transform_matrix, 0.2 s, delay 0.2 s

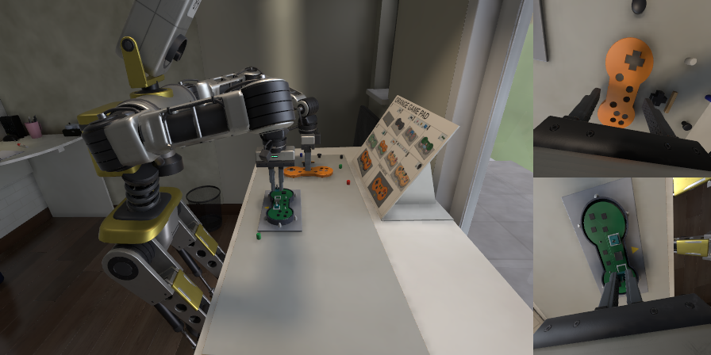R 342 40 74, 0 0 -100, -100 5 0, 13. L 454 260 53, 0 0 -100, 8 100 0, 74. Base. Camera 370 -725 470, -7 90 -43, 100 4 -7
right matrix: -0.051 -0.999 0.001 0.342 -0.999 0.051 -0.005 0.040 0.005 -0.001 -1.000 0.074; gripper: 0.013
left matrix: -0.997 0.075 0.001 0.454 0.075 0.997 0.002 0.260 -0.001 0.002 -1.000 0.053; gripper: 0.074
base: 0.000 0.000 0.000

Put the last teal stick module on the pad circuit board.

right matrix: -0.050 -0.999 0.001 0.343 -0.999 0.050 -0.005 0.040 0.005 -0.001 -1.000 0.068; gripper: 0.000
left matrix: -0.997 0.075 0.001 0.454 0.075 0.997 0.002 0.260 -0.001 0.002 -1.000 0.042
